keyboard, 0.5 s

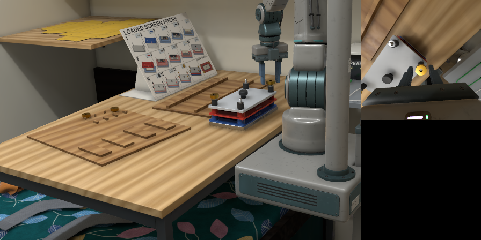R 267 511 1830, 0 100 0, 98 0 19, 41. Base. Camera 1461, -2 33 94, 100 7 0

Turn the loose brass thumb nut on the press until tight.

> q56
